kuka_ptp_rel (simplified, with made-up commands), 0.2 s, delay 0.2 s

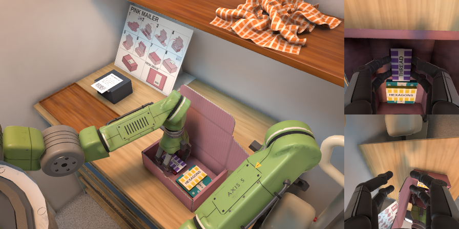R joints 12 -4 54 73 153 128 -49, 584 -227 991, 38 23 -89, -92 8 -37, 36, tips 18 -26 147, 18 26 146, -18 26 147, -18 -26 147. L joints -21 11 32 57 137 124 -27, 531 27 829, 0 0 -100, 100 -8 0, 42, tips 18 28 146, 18 -30 146, -18 -30 146, -18 28 146. Torso joints 744. Base. Camera 147 -325 1580, 51 48 -71, 68 -73 0

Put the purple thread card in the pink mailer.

L: GRIP(54.3)
L: SET_thumb({thumb_x 0.0, thumb_y 4.3, thumb_z 0.0})
L: SET_index({index_x 0.0, index_y -3.4, index_z 0.0})
L: SET_middle({middle_x 0.0, middle_y -3.4, middle_z 0.0})
L: SET_ring({ring_x 0.0, ring_y 3.3, ring_z 0.0})
